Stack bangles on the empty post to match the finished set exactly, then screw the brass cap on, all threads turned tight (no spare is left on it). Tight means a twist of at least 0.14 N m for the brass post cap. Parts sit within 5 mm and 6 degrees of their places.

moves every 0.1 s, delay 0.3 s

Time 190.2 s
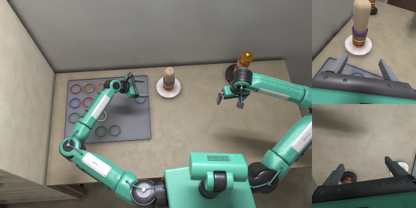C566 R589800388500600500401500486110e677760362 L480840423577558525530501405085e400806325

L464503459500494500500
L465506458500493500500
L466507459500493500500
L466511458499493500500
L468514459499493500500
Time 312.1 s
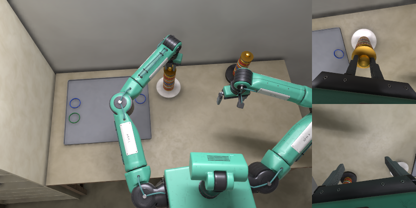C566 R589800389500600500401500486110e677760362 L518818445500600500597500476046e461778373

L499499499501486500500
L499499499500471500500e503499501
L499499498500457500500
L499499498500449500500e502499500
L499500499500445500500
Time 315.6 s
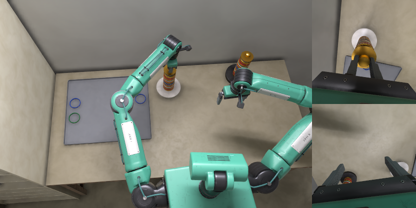C566 R589800389500600500401500486110e677760362 L517818445499600500513500401029e461770371

L499499498500528500500
L499499498500543500500
L500499498500552500500e503505502
L500499498500555500500
L500499498500556500500
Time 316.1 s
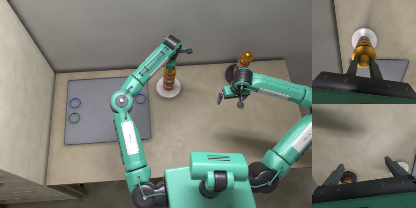C566 R589800389500600500401500486110e677760362 L517818445500600500474500403029e461771371

L499499498500556500500e503503503
L499500498499556500500
L499500498500555501500
L499500498500556501500e503505502
L499500498500556501500
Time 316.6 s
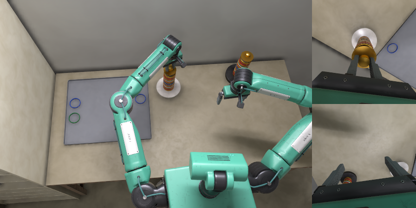C566 R589800389500600500401500486110e677760362 L517818445500600500404500472029e461772372

L499500498499556501500
L499500498499556501500e505503502
L499500498500556501500
L499500498500556500500
L499500498500556500500e502503501
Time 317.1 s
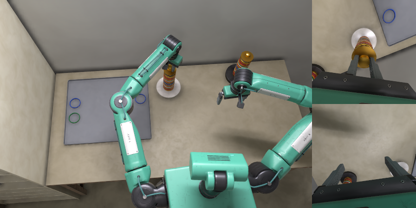C566 R589800389500600500401500486110e677760362 L517818445500600500428500569029e461774372

L499500498500556500500
L499500498500556500500
L499500498500556501500e503504502
L499500498500555501500
L499500498500555500500
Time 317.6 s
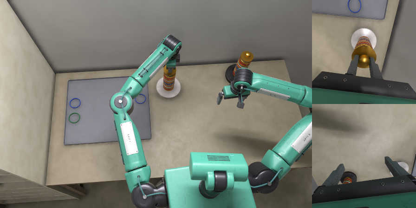C566 R589800389500600500401500486110e677760362 L517818445500600500533500595029e461776372

L499500498500556500500e502502501
L499500498500556500500
L499500498500555500500
L499500498499547500500e504502502
L499500498500537501500
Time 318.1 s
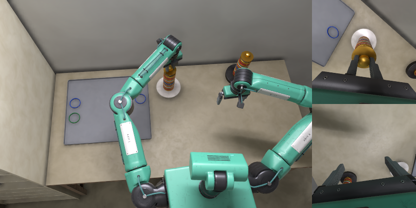C566 R589800389500600500401500486110e677760362 L517818445500600500598500521029e460777372

L500500498500521501500
L500500498500507500500
hold
L499500498500500500500
hold
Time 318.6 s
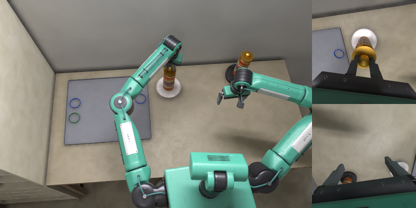C566 R589800389500600500401500486110e677760362 L517818445500600500597500476029e461777373

L500500498500500500517
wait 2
L499499499500499500500
L499499499500497500500
L499499499500485500500
L499499499500471500500
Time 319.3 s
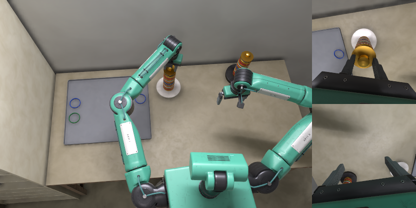C566 R589800388500600500401500486110e677760362 L518818445500600500597500475046e461777373

L499499499500458499500e502498500
L499499498500449499500
L498498498500445500500
L499499499500444500500
L499499499500444500500e503499501
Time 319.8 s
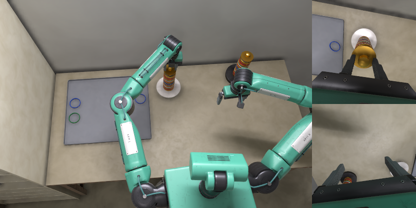C566 R589800389500600500401500486110e677760362 L518818445500600500597500524046e461777373

L499499499500444500500
L499499498501444500500e501497500
L499499498500445500500
L499498499500444500500e504496500
L500499499500444500500
